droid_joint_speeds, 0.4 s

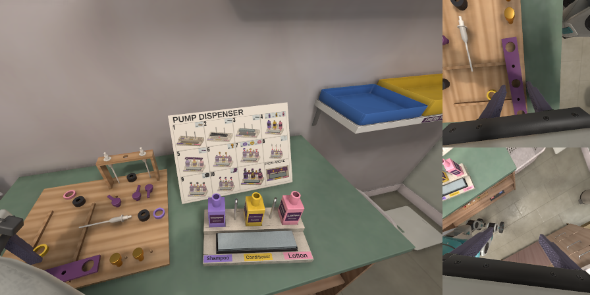R joints 17 117 10 112 -55 104 -155, 297 -412 387, 0 0 -100, 0 -100 0, 128. L joints 93 142 -111 129 75 -77 -58, 100 520 66, 0 0 -100, -73 -68 0, 57. Torso joints 394. Base. Head 26 38. Camera 148 38 576, 71 34 -62, 44 -90 0

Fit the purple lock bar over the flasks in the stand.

[0.00, 0.00, 0.00, -0.01, 0.00, 0.00, 0.00, 0.00, -0.23, -0.17, -0.18, -0.08, -0.06, 0.39, 0.12, 0.56, -0.003, 0.000, 0.000, 0.000, 0.00, 0.00]
